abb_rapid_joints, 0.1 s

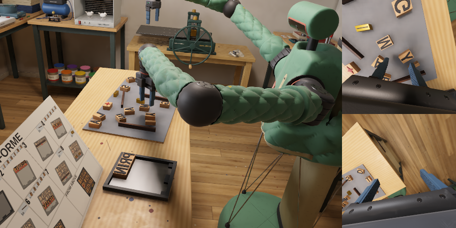R joints 123 52 -110 75 -72 101 -146, 857 -501 300, 0 0 -100, -22 -98 0, 110. L joints 107 45 -101 112 101 -87 -61, 714 165 89, 0 1 -100, -81 59 1, 55. Torso joints 527. Base. Camera 456 1272 652, 12 -87 -48, -98 -17 8
T_ROB_R: MoveAbsJ [123.3,51.9,-110.0,75.3,-72.5,101.3,-145.5], vmax, fine, tool0;
T_ROB_R: g_MoveTo 110.0;
T_ROB_L: MoveAbsJ [106.9,45.3,-101.3,111.9,100.8,-86.7,-61.1], vmax, fine, tool0;
T_ROB_L: g_MoveTo 54.7;
Set_torso [527.4];
Set_base [0.0,0.0,0.0];

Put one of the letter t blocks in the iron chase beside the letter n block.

T_ROB_R: MoveAbsJ [123.4,51.8,-110.0,75.3,-72.4,101.4,-145.5], vmax, fine, tool0;
T_ROB_L: MoveAbsJ [106.4,39.2,-100.6,110.3,101.3,-85.5,-62.9], vmax, fine, tool0;
Set_torso [526.4];
Set_base [0.0,0.1,0.0];
